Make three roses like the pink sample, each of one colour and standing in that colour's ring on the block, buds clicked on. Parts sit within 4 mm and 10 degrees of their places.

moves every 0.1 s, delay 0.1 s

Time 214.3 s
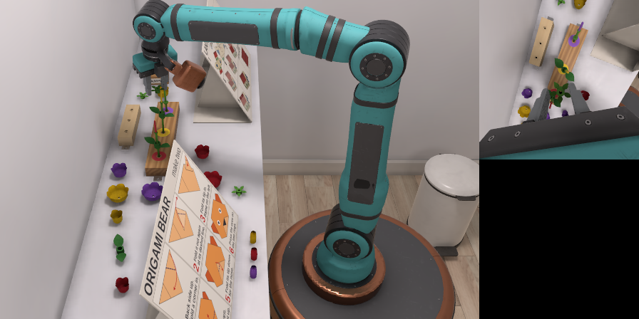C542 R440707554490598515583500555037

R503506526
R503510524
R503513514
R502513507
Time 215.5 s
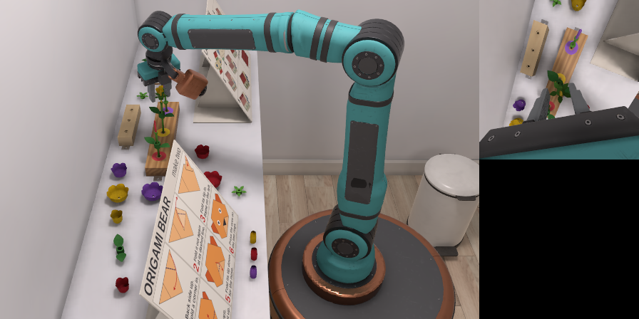C542 R440719562490598515583500555037

hold
hold
R501499500500500500516
hold
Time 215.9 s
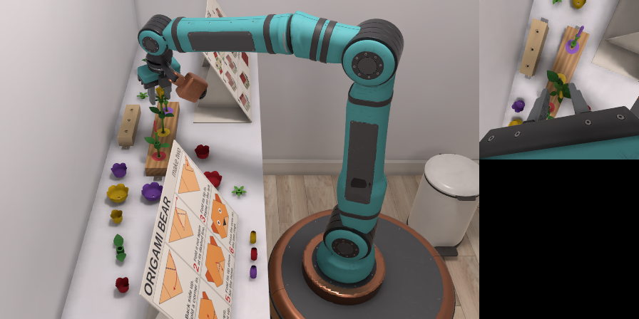C542 R440721562490598515583500555037

hold
hold
R501497499
R501488499
R501478499
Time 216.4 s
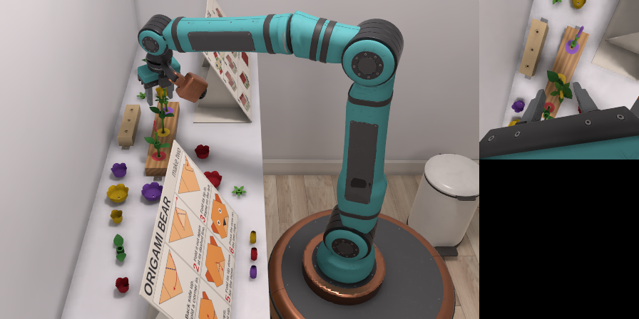C542 R440721562490598514583500555053

R501470499
R502469498
R506477492
R512487484
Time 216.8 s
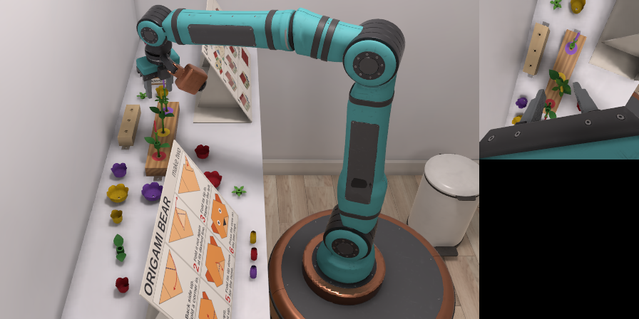C542 R440713562490598514583500555053

R521501472
R530511463500501500500
R539521455500503500500
R546527451500504500500
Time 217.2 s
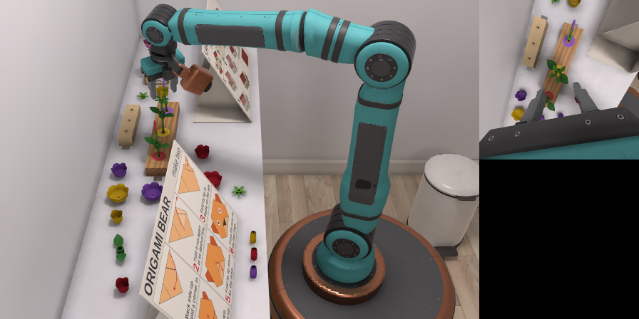C542 R445712555490598515584500555053

R552532451500505500500
R555534451500506500500
R555535452499507500500
R554535451499507500500
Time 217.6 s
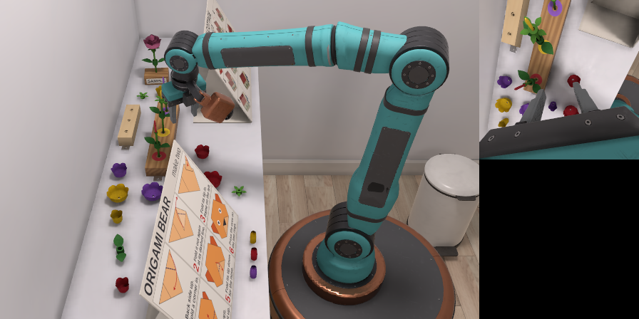C542 R461722539491598516586500550053

R553535450499507499500
R552534450499506499500
R551532451499506500500
R549531454499506500500
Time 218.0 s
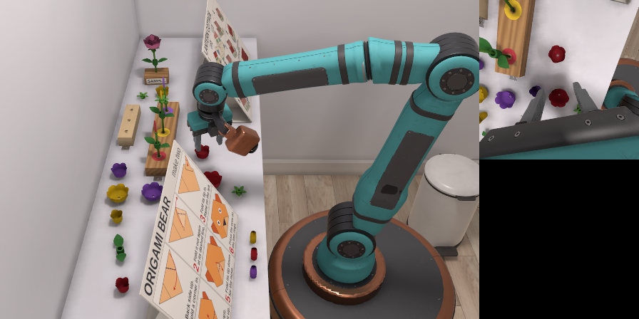C542 R479734523492598516590500543053

R543528460499506500500
R536525467499506499500
R526521476499505499500
R518516483499504500500
